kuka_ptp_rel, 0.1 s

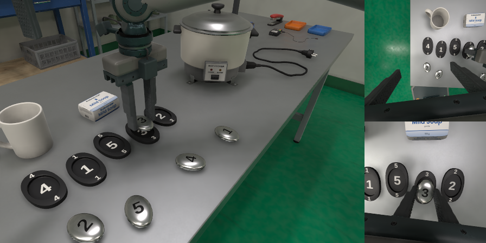R joints 98 41 -106 89 -84 80 -118, 668 -277 41, -1 0 -100, -26 -97 0, 43. L joints 112 2 -95 56 -69 99 -126, 692 -27 288, 0 0 -100, 0 -100 0, 128. Torso joints 609. Camera 378 98 381, 35 -72 -59, -89 -46 3

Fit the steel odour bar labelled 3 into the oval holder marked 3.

R: PTP_REL {A1 -0.20, A2 -0.05, A3 -0.03, A4 -0.08, A5 -0.13, A6 -0.17, A7 -0.01}
R: GRIP(33.2)
